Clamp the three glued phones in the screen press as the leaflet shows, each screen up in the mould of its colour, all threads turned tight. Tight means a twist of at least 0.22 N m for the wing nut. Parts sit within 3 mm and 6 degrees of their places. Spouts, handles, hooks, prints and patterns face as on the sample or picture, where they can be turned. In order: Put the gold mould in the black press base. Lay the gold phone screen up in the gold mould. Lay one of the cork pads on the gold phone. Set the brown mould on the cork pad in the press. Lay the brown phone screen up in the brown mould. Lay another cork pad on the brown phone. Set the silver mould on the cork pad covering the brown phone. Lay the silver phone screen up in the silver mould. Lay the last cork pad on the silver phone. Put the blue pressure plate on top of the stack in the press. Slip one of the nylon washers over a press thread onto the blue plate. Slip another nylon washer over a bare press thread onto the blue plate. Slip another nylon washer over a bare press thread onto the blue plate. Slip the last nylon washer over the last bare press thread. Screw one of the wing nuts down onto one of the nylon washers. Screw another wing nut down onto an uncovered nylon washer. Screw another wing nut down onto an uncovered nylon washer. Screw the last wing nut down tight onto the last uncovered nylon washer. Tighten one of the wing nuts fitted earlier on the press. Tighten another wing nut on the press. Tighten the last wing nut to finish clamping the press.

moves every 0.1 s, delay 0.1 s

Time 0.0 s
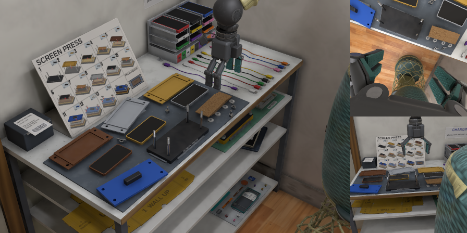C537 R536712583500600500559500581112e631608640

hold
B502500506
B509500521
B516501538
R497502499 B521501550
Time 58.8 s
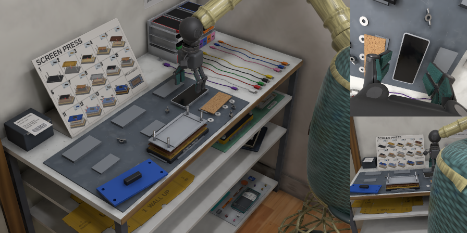C537 R513761653500600499421501562085e610658707

R500500500
hold
hold
R499506499
R499514499
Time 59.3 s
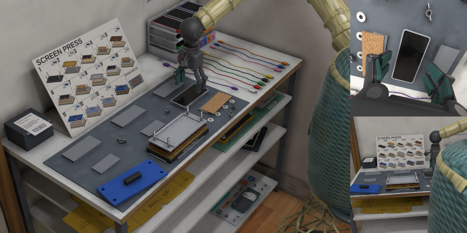C537 R513762653500600500421500562085e609658707

R500520500
R500521500e493510502
R500516500
R500509500
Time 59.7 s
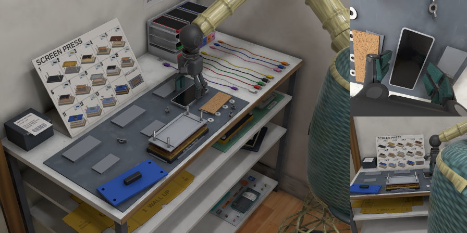C537 R513770653500600500421500562085e606661708

R500504500
hold
hold
R500499500500500500460
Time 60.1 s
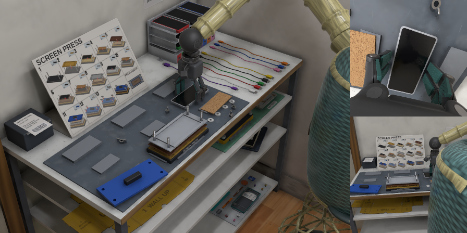C537 R513772653500600500421500562085e606662708

R500499499500500500460
R500500499500500500460
R500500500500500500490
R500499500500500500490
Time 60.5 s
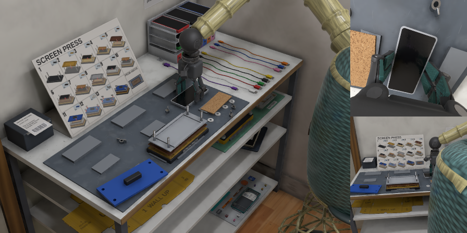C537 R513772653500600500421500562075e606661708

R500493497500500500490
R499484493
R498474484e499488493
R496468475e495485488
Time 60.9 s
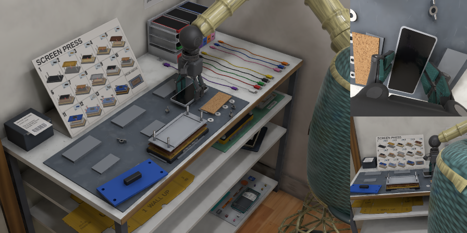C537 R513766650500600500422501562075e606658706

R494466467e491481483
R493466460e487480479
R493465457e486480477
R493467458e486482476
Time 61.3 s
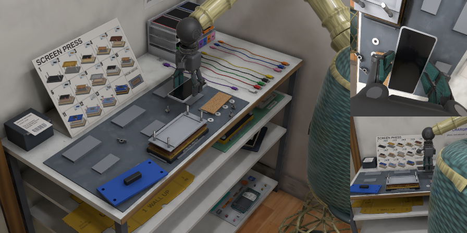C537 R509751634500600500421500562075e601650697

R493471457e484483475
R492477455e481485474
R492485452e478487471
R491491449e475490468
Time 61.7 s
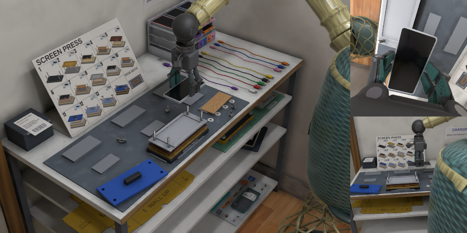C537 R505740611501600500421500562075e593642685

R491496448e473493467
R492501449e473495467
R493510457e474500471
R495519466e476505477
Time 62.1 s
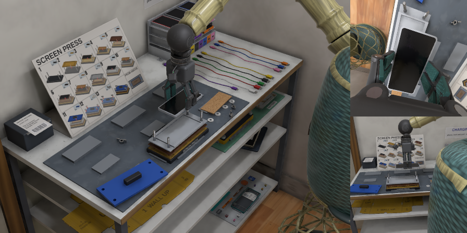C537 R502742592501600500421500562075e580640671

R496529479e479510485
R498535490e482513491
R500530497e488511496
R500520500e492508499
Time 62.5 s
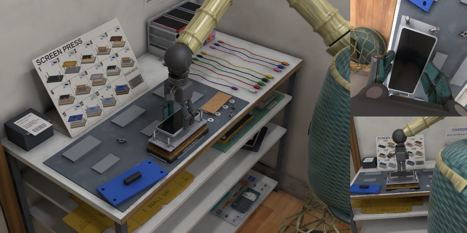C537 R500756586501600500421501562075e572645666

R501509500
hold
R500500500
hold
hold
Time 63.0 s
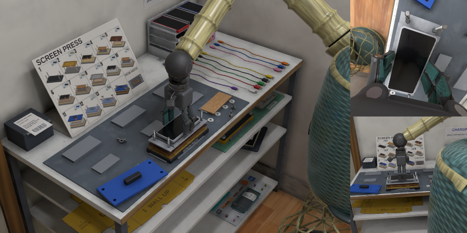C537 R500758586500600500421501562075e571646666

hold
R501500500
R500501500
R500504500
R500506500
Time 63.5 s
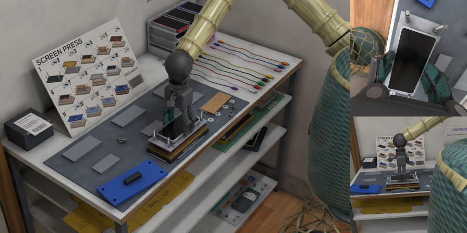C537 R500758586500600500421500562075e571646666

R500505500
R500502500
hold
R500500500
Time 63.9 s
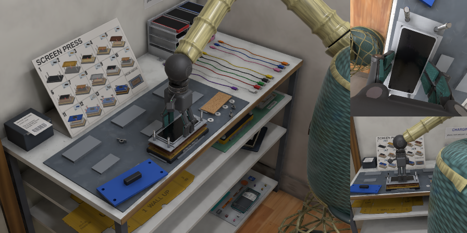C537 R500760586500600500421501562075e570647666

hold
hold
R500500500500500500510
hold
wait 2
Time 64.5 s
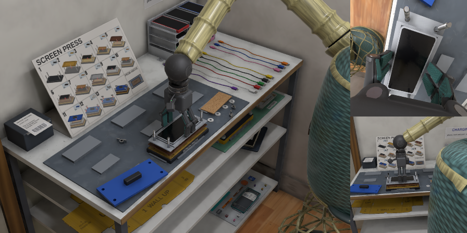C537 R500761586500600500421501562085e570647666

R501497501
R503491503
R506482508
R510474514e520490515
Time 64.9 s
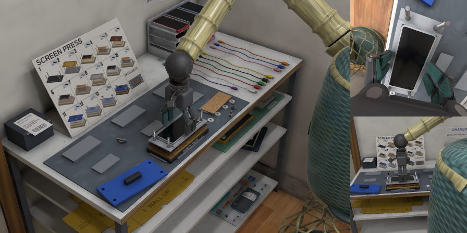C537 R502756588500600500421501562085e574644667

R515472522500499500483e527491522
R519474530e532491527
R522479535500499500500e535493530
R525486538e536497531
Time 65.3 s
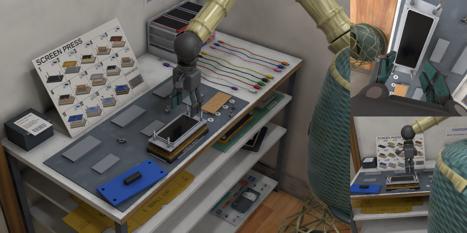C537 R510745600500600499421500561068e588640679

R526495540501499499500e535502532
R526503541501498499500e533505531
R525511540500498499500e531509530
R525516539e530512530
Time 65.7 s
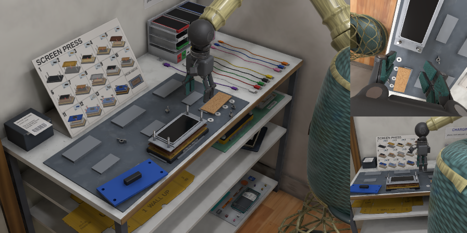C537 R522746618500600500419500559068e603643693

R525520539500499500500e530514529
R525522538501499500500e529515527
R523522535501498499500e527516524
R520523531e523516521
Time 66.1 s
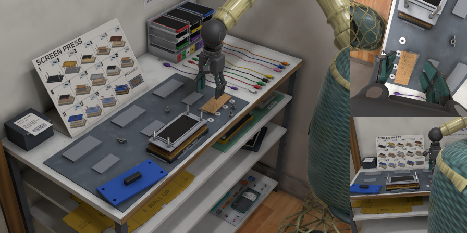C537 R533756634500600499418500557068e617650705

R515520523e517513516
R510514514
R506507507
hold
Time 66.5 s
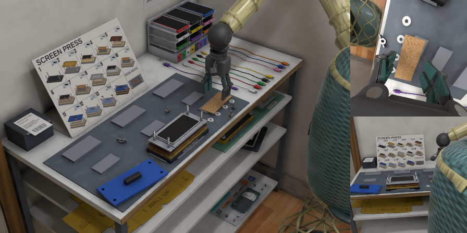C537 R538762642501600500418501557068e622654710

R500500500
hold
hold
R499506500
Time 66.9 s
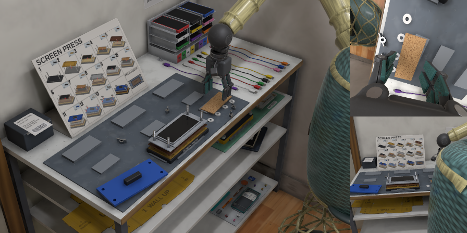C537 R538763642501600500418501557068e622654710

R499513500500499500500
R499518499
R500520499
R500515499e494507503
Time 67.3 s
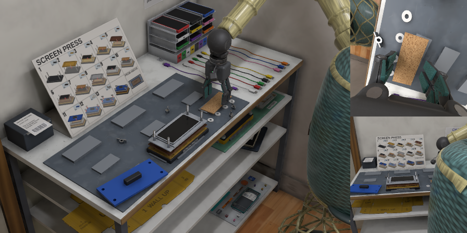C537 R538770642501600500417501556068e618656710

R500509499
hold
hold
R500499500500500500460
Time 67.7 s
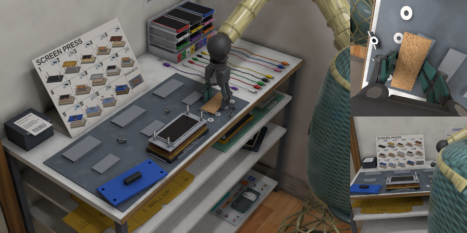C537 R538772642501600500417501556068e617657710

R500500500500500500460
R500500500500500500460
R501501500500500500490
R500499499500500500490
R499493498500500500490
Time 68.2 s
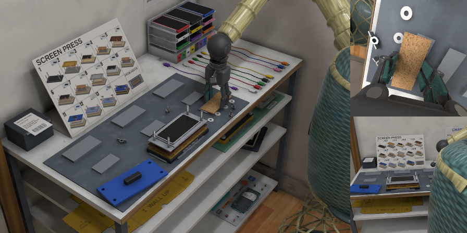C537 R538772642501600500417501556057e618657711

R497485496
R494474490500501500500
R490465483e498484489
R486461477500501500500e492483485
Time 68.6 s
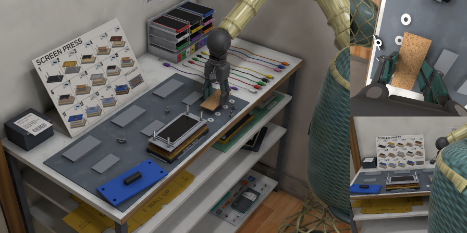C537 R536764639500600500418500557057e618652707

R483463473e487481481
R480469469500501500500e480482477
R477476464500501500500e473485475
R474486460500502500500e466488471
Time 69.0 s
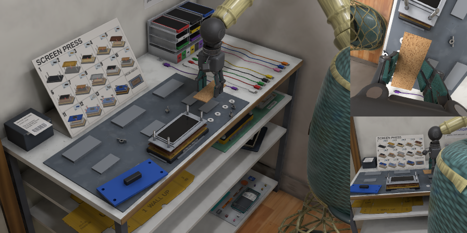C537 R527748626501600500419500558057e609644698

R473494458e463491469
R472498456e462494467
R472500456499501501500e463496467
R472501456499502501500e463498466
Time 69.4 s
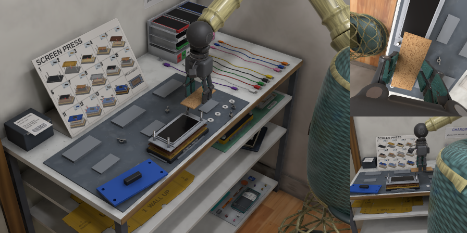C537 R515746608501600500420501560057e592641683

R473502457e465500466
R476509462500501500500e467504468
R480515469e471507473
R486522479500501501500e477510482
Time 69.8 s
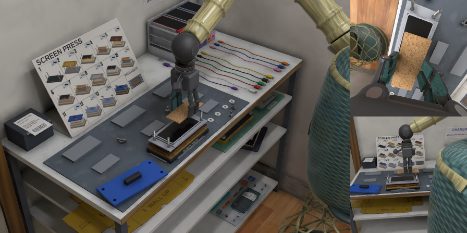C537 R504748590501600500421501561057e577642669

R492527489
R497522496
R500513499
R501506500
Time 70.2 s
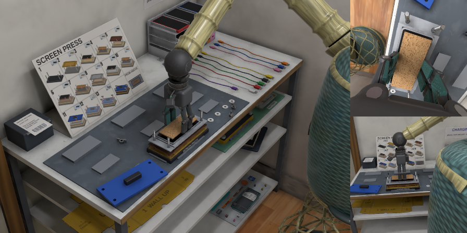C537 R500758586501600500421500562057e571646665

hold
hold
R500500500
hold
R500500500500500500511
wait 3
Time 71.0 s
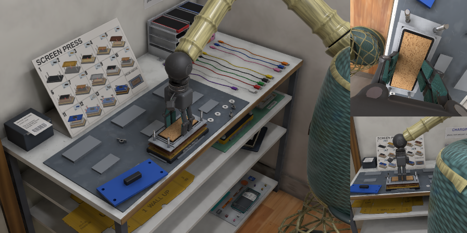C537 R501759586500600500421500562057e571646665

hold
hold
hold
hold
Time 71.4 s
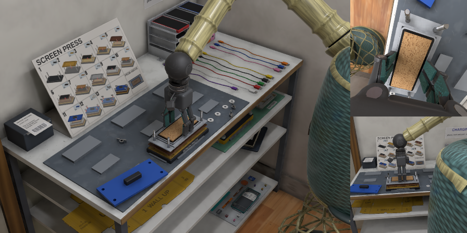C537 R501759586500600500421500562068e571646665

R499496498
R497490496500501500500
R494481491
R490473484500502500500e499493489
R484472475500503500464e493494482
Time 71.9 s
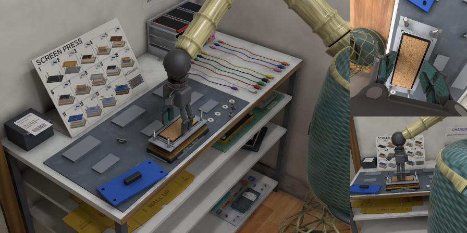C537 R498753583500600500422500563068e571643662

R479477468500504500500e487496473
R475486463500504500500e481500466
R474497460500504500500e477506463
R473506458500504500500e475511460
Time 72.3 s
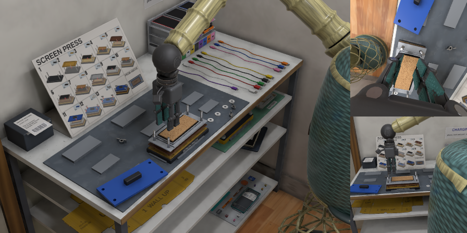C537 R489744569501600500426501567032e563643648

R472512458500504501500e474514459
R471514457500504501500e475516458
R472515457500504501500e476519457
R473516460500503501500
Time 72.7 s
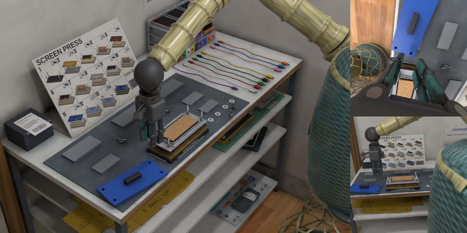C537 R474750548501600500431500572032e551651629

R476518464499503501500
R481516472499503501500
R488512482
R494506491500501501500
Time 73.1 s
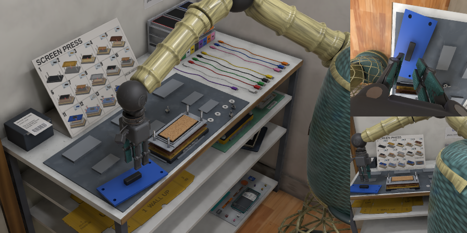C537 R466756536501600500434501575032e545658616

hold
hold
hold
R500500500
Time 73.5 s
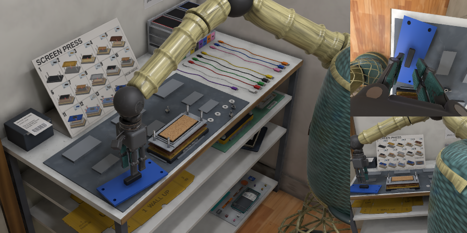C537 R465757535501600500434500575032e545659615

R500501500
R499505500e497505502
R499510500
R499517500
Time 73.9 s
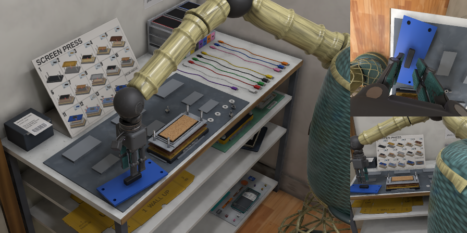C537 R465759535501600500434500575032e544660615

R499520499
R499518499
R499515500500501500500
R500510500
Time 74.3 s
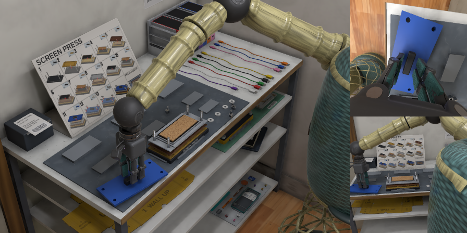C537 R464768535501600500435501576032e542664614

R501506500
R501503500
hold
R500500500500500500468
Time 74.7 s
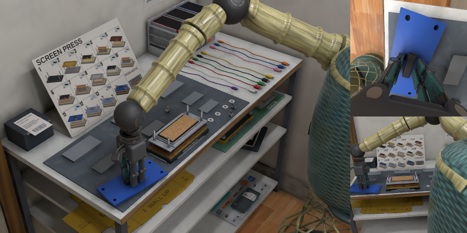C537 R465769535501600500435501576032e542664614

hold
hold
hold
hold
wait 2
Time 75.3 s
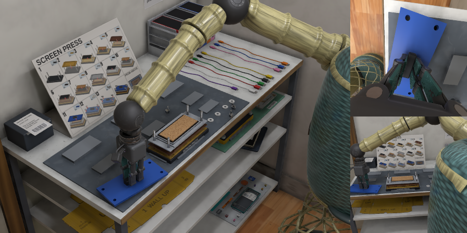C537 R465769535501600500435501576018e541665614

hold
R500498500e500502503
R500488500e502497504
R501475501e505489504
R504461505500499500500e510480508
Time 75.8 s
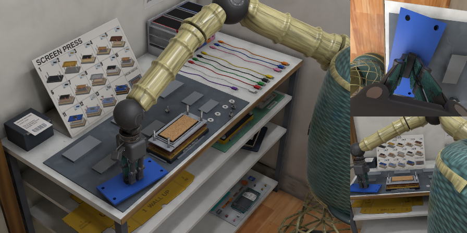C537 R465762535501600500434500576018e542663615

R508453511500498500500e515475514
R512452519500498500500e518472522
R518458526500497500500e520473529
R522467532500496500500e521476535
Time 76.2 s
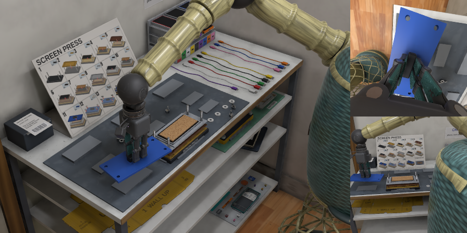C537 R470745542500600500432500573018e550651624

R525476536500496500500
R527487540500496499500
R529495544500496499500e523488543
R531500546500496499500e524491546
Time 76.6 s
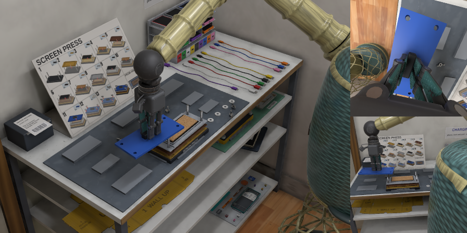C537 R482739559500600500427500569018e561643642

R531502545500496499500e525493544
R531504545500496499500e526495543
R529506543500496499500e525497540
R524510536500497500500e520500532
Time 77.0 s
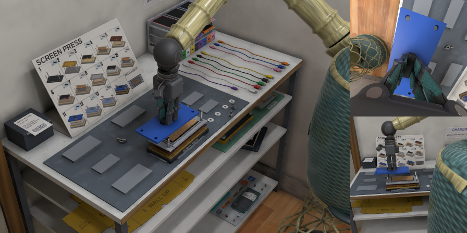C537 R495741579500600499423501564018e572641660

R518513526501497500500e513503523
R511512515e506504513
R505508507e502502506
R502503502e500501502
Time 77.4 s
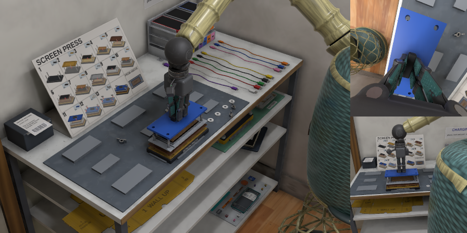C537 R501747586500600500422500562018e576642667

R501500500
hold
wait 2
R500500499
R500502499
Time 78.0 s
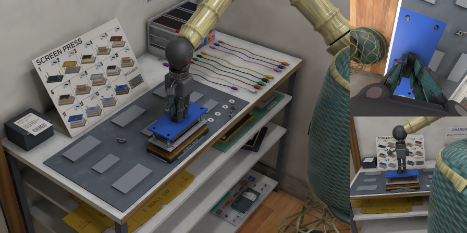C537 R501747587500600500422500562018e576642667

R500504500
R501507500
R501509500
R500511500
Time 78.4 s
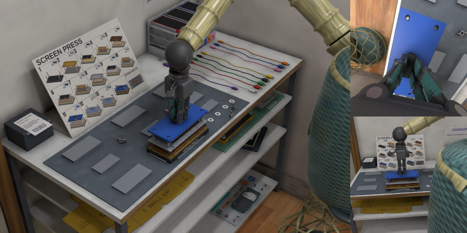C537 R501750586500600500422500562018e574643667

R500511500
R501507500
R501503500
R500501499
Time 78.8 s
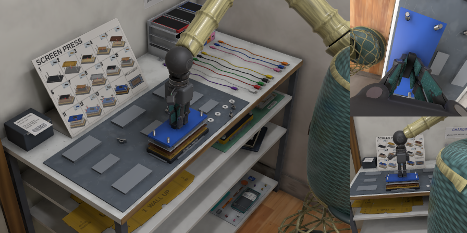C537 R501755587500600500422500562018e573644667

hold
hold
hold
R500500500500500500510
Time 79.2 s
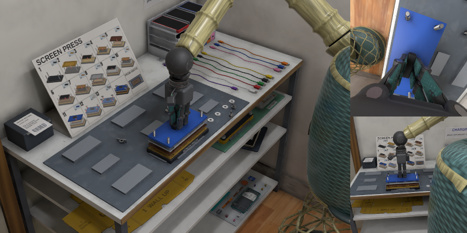C537 R501755586500600500422500562018e573645666

hold
hold
hold
R502496501
R503489503
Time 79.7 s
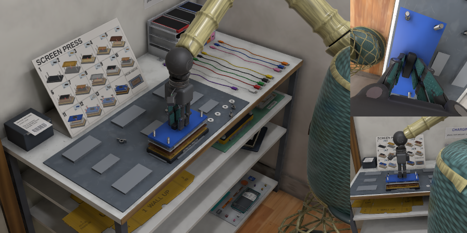C537 R501755587500600500422500562028e573644667

R508481508
R515474515e523491518
R522474523500500500503e530491525
R529481530500500499503e535491529
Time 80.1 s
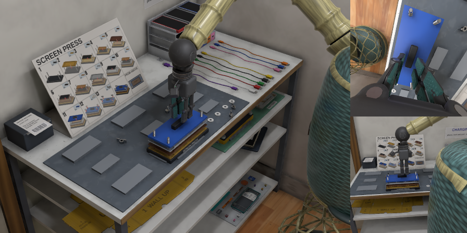C537 R506746591500600500422500562028e583640674

R532490533e537494531
R533501534e535500532
R531514532e528505529
R526526527e519509524
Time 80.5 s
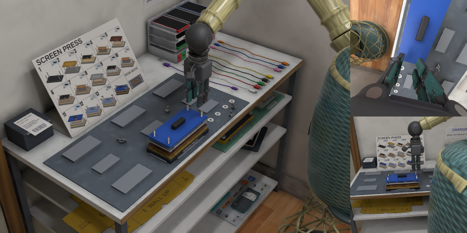C537 R520743606500600500422500562031e598640687

R521536522e509512518
R517542517e500514513
R512538512500500500500e496513509
R507526507e496509505
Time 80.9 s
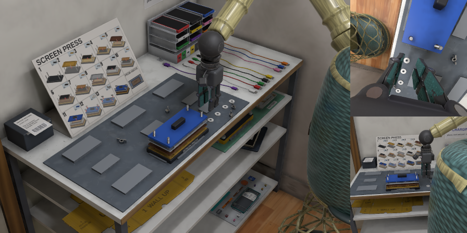C537 R529760615501600500422501562031e600646693

R504513503e498505502
R502505501
hold
hold
